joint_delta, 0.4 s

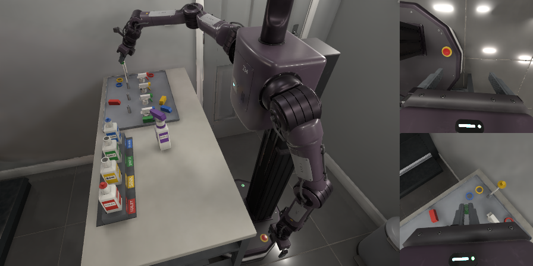R joints 109 67 -122 53 -49 4 -71, 604 -682 1050, 49 -27 -82, -48 -88 0, 9. L joints -22 21 -58 34 8 -6 59, -58 280 446, -1 0 -100, 0 100 0, 110. Torso joints 780. Base. Camera 402 613 1625, -14 -71 -69, -98 20 0

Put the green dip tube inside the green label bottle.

R603509531564383453489491 B500500500
